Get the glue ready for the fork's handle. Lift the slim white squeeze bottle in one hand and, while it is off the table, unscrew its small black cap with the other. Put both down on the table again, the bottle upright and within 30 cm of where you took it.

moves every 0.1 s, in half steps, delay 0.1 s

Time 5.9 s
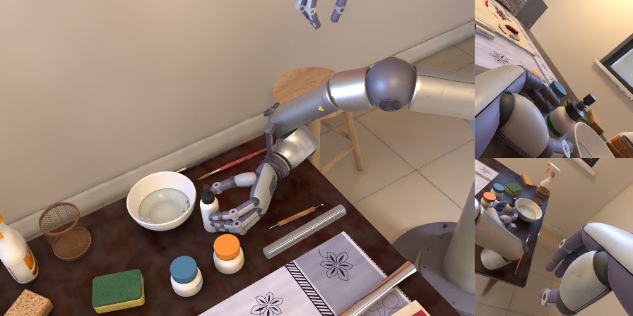C545 R537645495500600500404500471027t516530637i524573638m505573638r489531588 L473708419404515478478500598053t517483637i526414638m506413638r485413634

L500500500
Lt500496500i500504500m500504500r500503500
Lt500495500i500505500m500505500r500505500
Lt500494500i499506500m500505500
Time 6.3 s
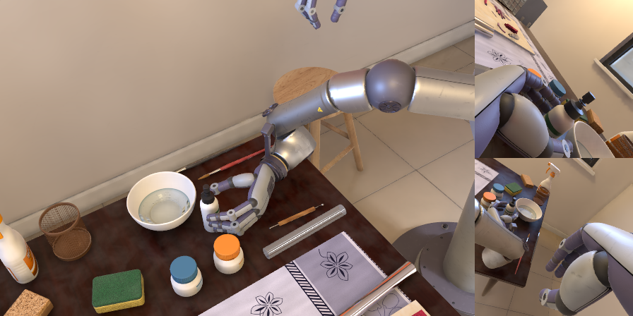C545 R537645495500600500404500471027t516530637i524573638m506573638r489531588 L472708419404515479478499598050t517482637i525415638m506415638r485414634

Lt500495500i499506500m500505500r500505500
Lt500495500i499506500m500505500r500505500
Lt500496500i499506500m500505500r500505500
Lt500495500i499506500m500506500r500505500
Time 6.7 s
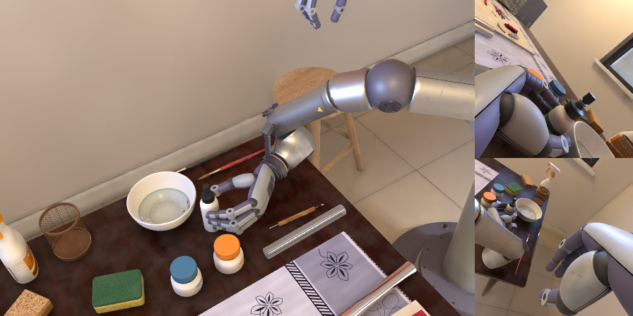C545 R537645495500600500404500471027t516530637i524573638m506573638r489531588 L472708419404515479478499598037t517476637i525423638m505422638r486421634

Lt499500500i500502500m500506500r500505500
Lt500492498i500505499m500502499r501507500
Lt501479494i499511496m500504497
Lt503466489i499518494m500507496r500504499
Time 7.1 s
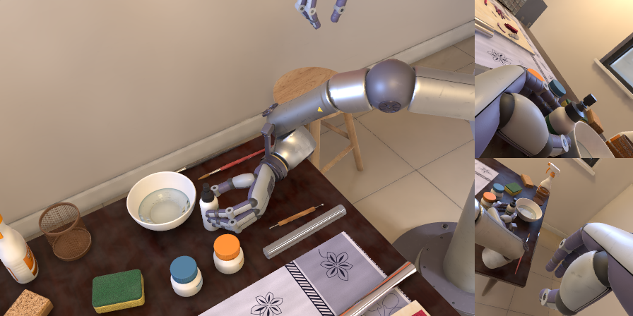C545 R537645495500600500404500471027t516530637i524573638m506573638r489531588 L472708419404515479478499598034t517475637i525426638m505425638r486426634

Lt503466488i498519493m500509496r500506498
Li498520494m500509497r501507498
Lt502468489r500506498
Lm500509497
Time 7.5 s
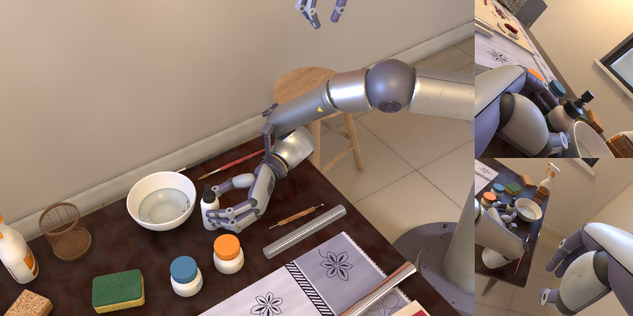C545 R537645495500600500404500471027t516530637i524573638m505573638r489531588 L472708419404515479478499598030t518472636i524426638m506425637r486427634

hold
hold
L502484501498502499500
R498500499 L505468504498506499500
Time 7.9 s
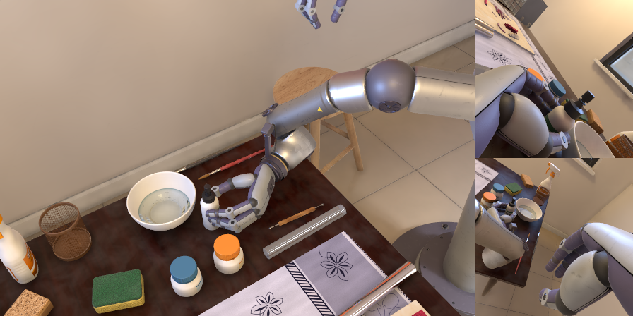C545 R537645495500600500404500471027t516530637i524573638m506573638r489531588 L472708419404516479479500598030t518472637i524426638m506426637r486427634

R494500491500506500500 L510458507500516500500
R489500482500512500500 L516460512500526500500
R484502468500520500500 L524464515500532500500
R475506460500526500500 L527470520500536500500
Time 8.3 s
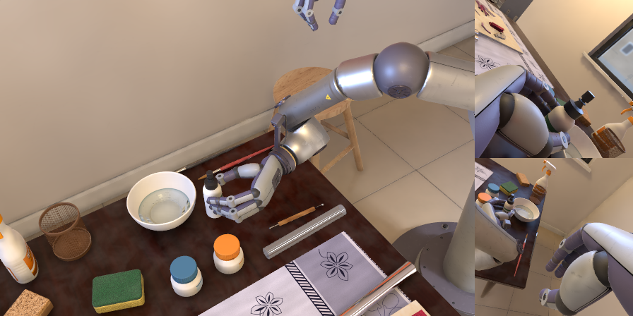C545 R535644492500600499403500478027t516530637i524573638m506573638r489531588 L475699422401516493493500600030t518472637i524426638m505426637r486427634

R471506452500528500500 L529476521500538500500
R471508452502530501500 L531480522500538500500t500468488
R472512450502532501500 L532484524500538500500
R473514453500532500500 L531486525500538500500
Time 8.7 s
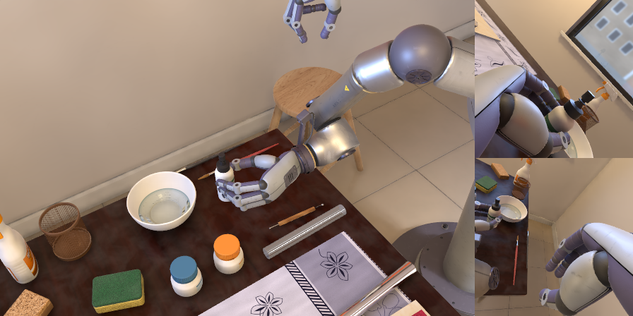C545 R529646482500600500400500500027t516530637i524573638m506573638r489531588 L482694428404516521521500598030t518472636i524426638m506426637r486427634

R473516453500532500500 L533488526500538500500
R473518456502532501500 L533490526500538500500
R477522461500532503500 L533492526499538502500
R477524461500532500500 L534494528499538502500
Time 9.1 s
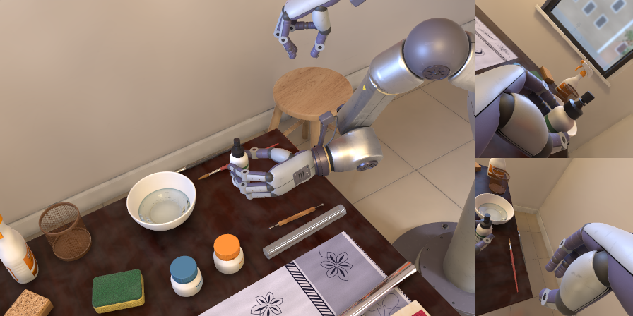C545 R522650472500600500403500524027t516530637i524573638m506573638r489531588 L490692435414516548549500587030t517472636i524426638m505425637r486427634

R479524465500532500500 L536496529500538500500
R481528469500532500500 L535496530500538500500
R483532473500532500500 L536496532500538500500
R484534474500532500500 L536500532500538500500
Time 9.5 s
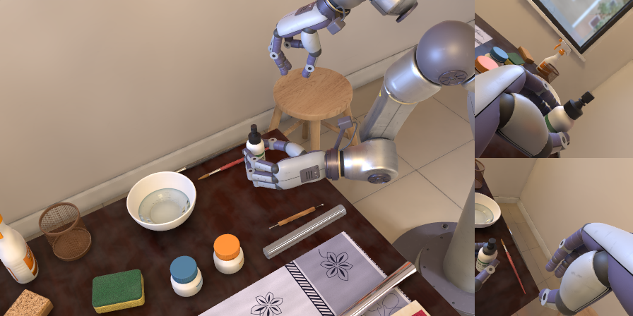C545 R518655465500600500412500547027t516530637i524573638m505573638r489531588 L498691443431516570571500570030t517472636i524426638m506425637r486427634

R487536478502532501500 L537500534499540502500
R489536485502530501500 L537502537499538502500
R494534488500528500500 L540504539500538500500
R498528493500524500500 L542506538500534500500
